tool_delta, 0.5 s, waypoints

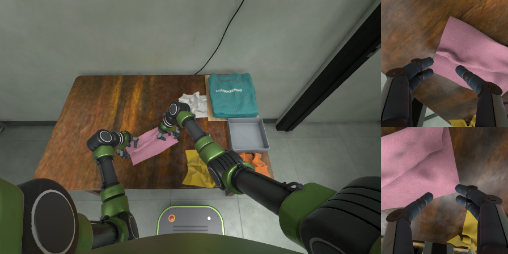R -115 862 428, 0 100 0, 94 0 35, 41, tips 0 -30 145, 12 28 147, -12 28 147. L -312 851 348, 0 100 0, 63 0 77, 40, tips 0 29 145, 12 -28 146, -12 -28 146. Base. Head 0 60. Camera 919, 0 87 50, 100 0 0

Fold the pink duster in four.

R496502499500500482501t500500500i500500500m500500500 L462494509500500534501t500501500i500500500m500500499 B500500500 E501500
